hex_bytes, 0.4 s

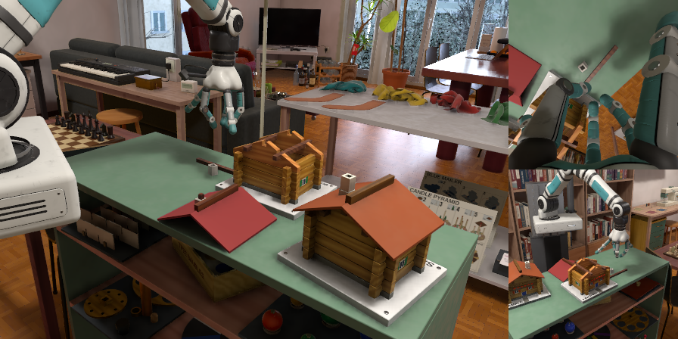R -80 335 1102, -5 100 -4, 80 6 59, 22, tips 0 -19 147, 112 -36 130, 12 16 147, -11 16 146, -111 -36 131. Base. Camera 470, 1 39 92, 100 -3 0

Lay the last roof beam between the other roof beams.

89E800A138257CE508DB5800800800800800800800800800800800800800800800800800800
